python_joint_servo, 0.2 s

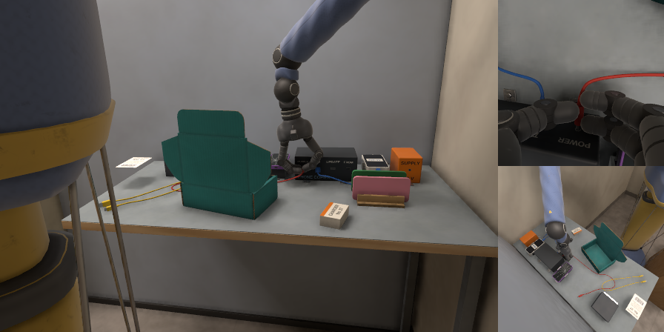R joints 78 89 -112 106 -65 -17 47, 426 -742 44, -7 -16 -98, 51 84 -18, 1, tips 0 -14 160, 15 8 161, -15 11 161. Torso joints 846. Base. Camera -478 -249 400, 90 -31 -31, -34 -94 -5
arm.servo_j([1.368, 1.556, -1.946, 1.858, -1.130, -0.301, 0.828])
arm.gripper.move(0.001)
arm.move_thumb(0.000, -0.014, 0.160)
arm.move_index(0.015, 0.008, 0.161)
arm.move_middle(-0.015, 0.011, 0.161)
torso.move(0.846)
base.move(0.000, 0.000, 0.000)

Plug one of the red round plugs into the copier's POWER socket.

arm.servo_j([1.368, 1.555, -1.945, 1.851, -1.129, -0.297, 0.823])
arm.gripper.move(0.000)
arm.move_thumb(0.000, 0.006, 0.146)
arm.move_index(0.015, -0.009, 0.150)
arm.move_middle(-0.015, -0.006, 0.151)
